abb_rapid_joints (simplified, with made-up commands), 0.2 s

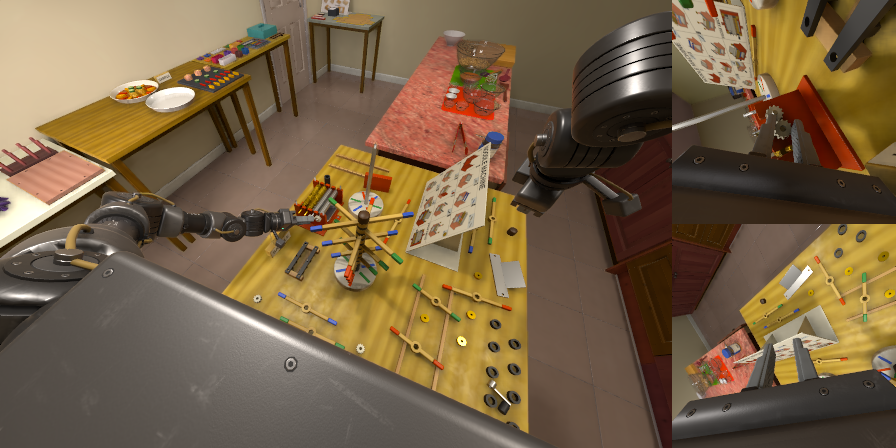R joints 129 16 -124 117 -74 0 116, 546 -222 420, 42 -29 -86, -81 32 -50, 26. L joints 40 55 -92 80 16 15 125, 558 319 71, 66 -63 -41, 4 58 -81, 23. Torso joints 933. Base. Head 22 54. Camera 117 28 759, 55 22 -81, 37 -93 0
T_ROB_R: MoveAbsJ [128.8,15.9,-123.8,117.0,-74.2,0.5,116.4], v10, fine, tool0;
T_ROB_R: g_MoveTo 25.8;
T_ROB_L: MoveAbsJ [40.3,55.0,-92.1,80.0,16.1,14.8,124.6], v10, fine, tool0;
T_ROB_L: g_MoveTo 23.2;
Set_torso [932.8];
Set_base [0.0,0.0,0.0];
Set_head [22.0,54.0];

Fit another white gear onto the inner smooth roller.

T_ROB_R: MoveAbsJ [128.8,15.9,-123.8,116.8,-74.1,0.5,116.3], v10, fine, tool0;
T_ROB_L: MoveAbsJ [40.8,54.1,-91.7,78.6,15.7,15.2,124.9], v50, fine, tool0;
T_ROB_L: g_MoveTo 0.2;
Set_head [21.9,54.0];
